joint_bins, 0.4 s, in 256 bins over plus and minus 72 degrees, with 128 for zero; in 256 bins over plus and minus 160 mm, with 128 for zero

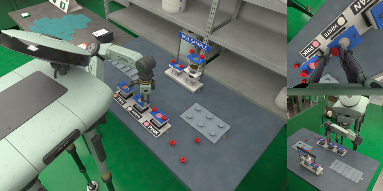R joints -45 104 57 136 56 102 133, 468 -125 96, 0 0 -100, 78 62 0, 25. Torso joints 577. Base. Camera -110 -538 899, 55 40 -73, 59 -81 0

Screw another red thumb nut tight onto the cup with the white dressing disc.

128 128 128 128 128 128 128 78 128 128 128 128
